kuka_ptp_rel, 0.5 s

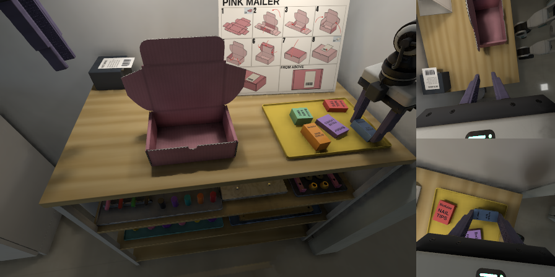R joints 90 69 -90 85 -102 93 -79, 478 -509 27, 1 -21 -98, -100 -9 1, 69. L joints 125 25 -122 52 -46 95 -70, 573 228 234, -1 -18 -98, -100 2 0, 34. Torso joints 255. Head -8 48. Camera 148 -11 422, 66 -9 -74, -14 -99 0

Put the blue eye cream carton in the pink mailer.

R: PTP_REL {A1 7.14, A2 -1.06, A3 0.05, A4 0.10, A5 2.01, A6 6.72, A7 -1.61}
R: GRIP(58.2)
L: PTP_REL {A1 -0.13, A2 -0.04, A3 -0.02, A4 -0.02, A5 -0.02, A6 -0.10, A7 -0.01}
SET_torso({t1 1.0})
